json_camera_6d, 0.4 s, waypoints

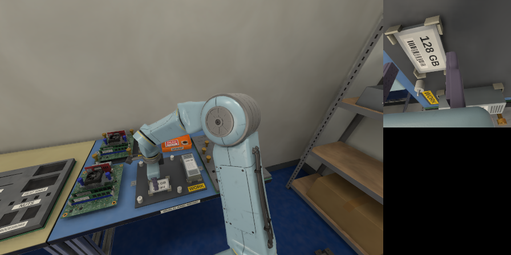R -159 200 604, 0 85 53, -27 -51 82, 66. Camera 527, 0 -85 -53
{"arm": {"position": [-0.159, 0.200, 0.604], "rotation": [-0.963, 0.141, -0.229, -0.269, -0.508, 0.818], "gripper": 0.066}}

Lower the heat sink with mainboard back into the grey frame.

{"arm": {"position": [-0.296, 0.154, 0.575], "rotation": [-0.963, 0.141, -0.229, -0.269, -0.509, 0.818], "gripper": 0.063}}
